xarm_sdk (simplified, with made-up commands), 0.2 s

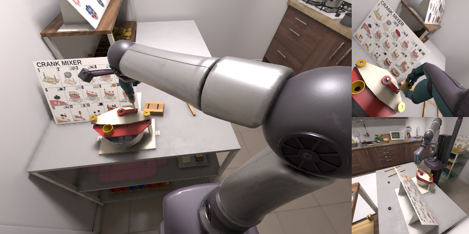R 453 266 239, 1 0 -100, 97 26 1, 14, tips 15 30 124, 24 60 126, 6 59 125, -10 43 56, -22 41 51. Base. Camera 16 146 634, 62 -7 -78, -11 -99 0
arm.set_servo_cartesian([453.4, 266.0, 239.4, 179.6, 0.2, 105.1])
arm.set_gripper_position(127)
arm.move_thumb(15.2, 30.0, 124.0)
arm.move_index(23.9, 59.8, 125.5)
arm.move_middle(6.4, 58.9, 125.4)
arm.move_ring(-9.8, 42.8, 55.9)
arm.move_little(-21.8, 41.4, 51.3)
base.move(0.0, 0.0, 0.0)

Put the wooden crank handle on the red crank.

arm.set_servo_cartesian([453.0, 265.4, 231.6, 179.5, 0.2, 105.1])
arm.set_gripper_position(1)
arm.move_thumb(15.4, 39.7, 121.3)
arm.move_index(22.6, 56.5, 124.4)
arm.move_middle(6.0, 54.4, 123.5)
arm.move_ring(-10.0, 42.7, 55.8)
arm.move_little(-21.5, 41.4, 51.3)
base.move(0.0, 0.1, 0.0)
